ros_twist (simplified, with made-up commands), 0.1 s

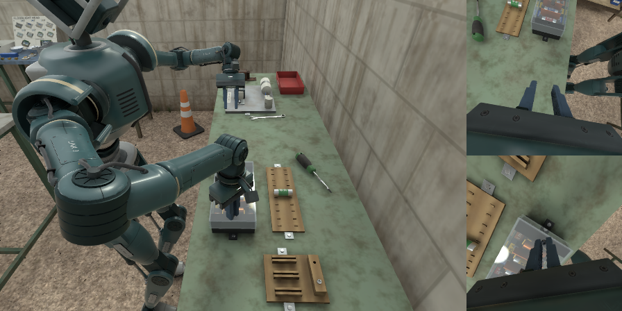R 410 -239 74, -1 -1 -100, -69 -73 1, 9. L 393 234 153, 0 -57 -82, -100 0 0, 30. Camera 436 -706 623, -3 80 -61, 100 3 -2

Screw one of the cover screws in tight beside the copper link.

right_twist: {linear: {x: 0.003, y: -0.001, z: 0.000}, angular: {x: 0.02, y: -0.06, z: -2.12}}
right_gripper: {position: 0.000}
left_twist: {linear: {x: 0.000, y: 0.000, z: 0.000}, angular: {x: 0.00, y: 0.00, z: 0.00}}
left_gripper: {position: 0.030}
